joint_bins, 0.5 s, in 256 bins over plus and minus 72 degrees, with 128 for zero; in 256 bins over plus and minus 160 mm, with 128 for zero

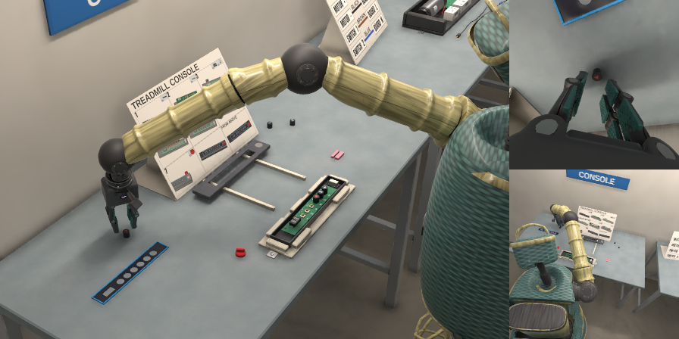R joints 118 -16 22 55 -27 -61 84, 941 121 45, 14 -15 -98, 73 69 0, 34. Torso joints 567. Base. Camera 136 1309 1171, 29 -77 -57, -94 -35 0

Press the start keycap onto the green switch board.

127 128 127 128 128 130 128 76 128 128 128 128
